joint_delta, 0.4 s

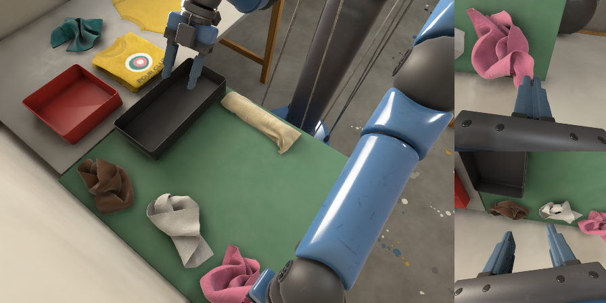R joints -8 -2 134 -4 -97 -14, 491 -177 1065, 57 0 -82, -28 94 -19, 50. L joints 3 55 22 2 -65 -7, 744 239 921, 21 -2 -98, 6 100 0, 3. Torso joints 764. Base. Camera 763 158 1503, -38 -28 -88, -60 80 1

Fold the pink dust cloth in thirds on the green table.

R500500502500498500500 L500498507500496500501 T499 B500500500
